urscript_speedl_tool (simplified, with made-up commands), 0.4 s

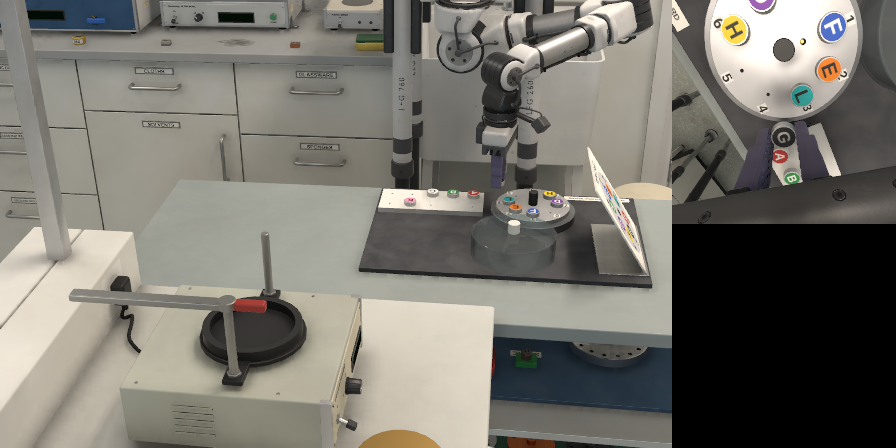R 295 832 1748, 0 100 0, -35 0 -94, 23. Camera 909, -2 47 88, 100 4 0

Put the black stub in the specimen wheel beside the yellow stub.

speedl(in_tool([0.148, -0.060, 0.008, 0.01, -0.01, -0.31]), a=5)
rq_move(254)
